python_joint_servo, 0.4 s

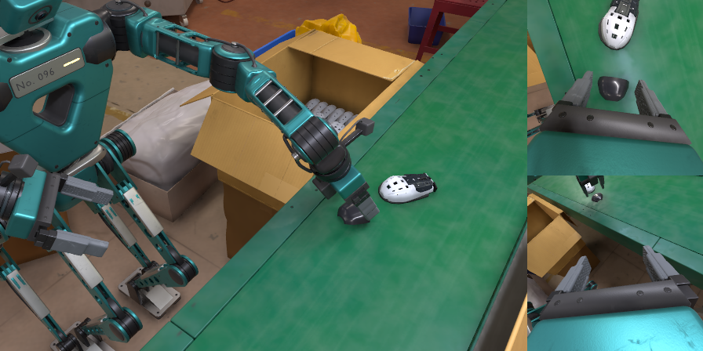R joints 26 48 -5 138 -107 77 10, 411 -157 890, 57 62 -54, 71 -70 -6, 94. L joints 86 7 -78 35 -133 94 89, 670 219 795, 23 48 -85, 90 -45 -1, 76. Torso joints 7. Camera 918 -414 1434, -45 60 -66, 80 59 0
right.servo_j([0.451, 0.843, -0.089, 2.409, -1.868, 1.345, 0.178])
right.gripper.move(0.094)
left.servo_j([1.505, 0.115, -1.368, 0.616, -2.327, 1.639, 1.560])
left.gripper.move(0.076)
torso.move(0.007)

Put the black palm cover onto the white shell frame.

left.servo_j([1.461, 0.123, -1.377, 0.609, -2.334, 1.586, 1.575])
